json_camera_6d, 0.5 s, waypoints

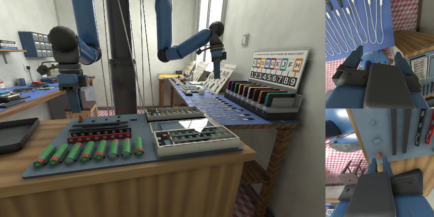R -305 -1 531, -1 94 33, 20 32 -92, 19. L 289 -174 791, 11 96 25, -33 27 -91, 94. Base. Camera 1102, 1 -94 -33
{"right": {"position": [-0.305, -0.001, 0.531], "rotation": [0.980, -0.058, 0.193, 0.201, 0.325, -0.924], "gripper": 0.019}, "left": {"position": [0.289, -0.174, 0.791], "rotation": [0.939, -0.021, -0.343, -0.326, 0.269, -0.906], "gripper": 0.094}, "base": [0.000, 0.000, 0.000]}

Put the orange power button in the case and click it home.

{"right": {"position": [-0.306, 0.019, 0.539], "rotation": [0.980, -0.058, 0.193, 0.201, 0.326, -0.924], "gripper": 0.019}, "left": {"position": [0.289, -0.174, 0.791], "rotation": [0.939, -0.021, -0.343, -0.326, 0.269, -0.906], "gripper": 0.094}, "base": [0.000, 0.000, 0.000]}
